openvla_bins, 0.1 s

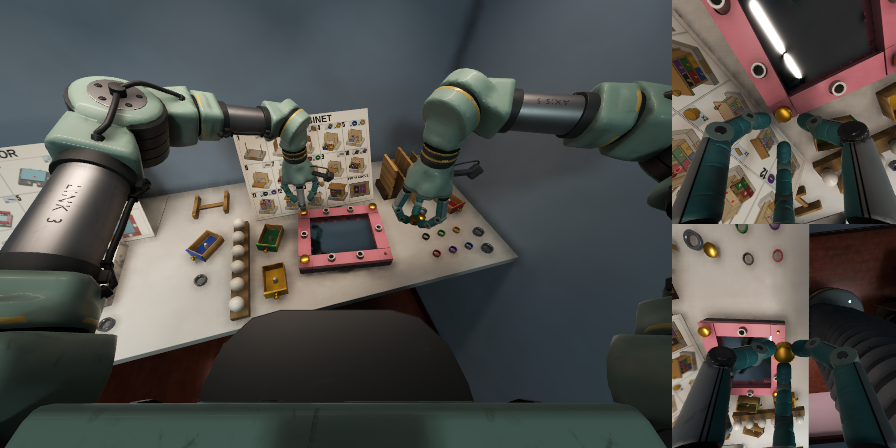R 178 -14 506, 1 66 75, -36 70 -62, 21, tips 0 -19 145, 16 9 144, -15 9 144. L -101 -71 676, 0 64 77, 16 76 -63, 36, tips 0 26 146, 22 -13 147, -22 -13 146. Base. Head 0 50. Camera 1378, 0 -64 -77

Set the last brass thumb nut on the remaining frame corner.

124 131 132 129 119 117 10 128 128 128 128 128 128 128 128 128 128 128 128 128 128 128 64 128 128 128 128 128 128 128 128 128 128 128 128 128 128
